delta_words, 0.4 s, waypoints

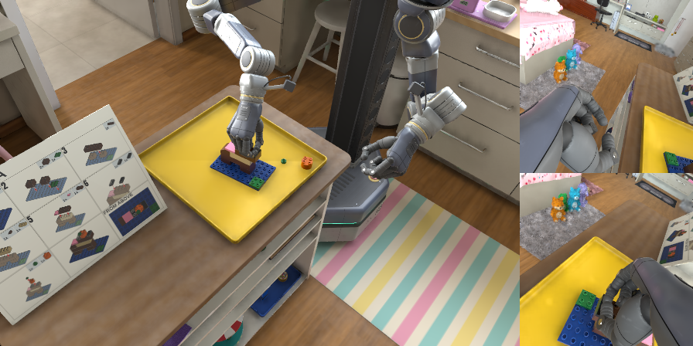R 10 828 760, 22 96 -15, -52 -1 -86, 0, tips 18 40 105, 19 51 107, 6 44 71, -10 40 63, -22 39 57. L 256 750 664, -81 58 10, 13 1 99, 4, tips 17 -33 106, 18 -61 108, 7 -43 74, -10 -41 66, -22 -40 59. Base. Camera 916, 2 77 64, 100 -3 0

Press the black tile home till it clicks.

R right 1 down 3 away 1 tipaway 1t502515492i503486491m500500495r500501495l500502496 L left 1 near 1 tipaway 0 close 1t500500500i501500499m500500500r500500500l501500500 B500500500
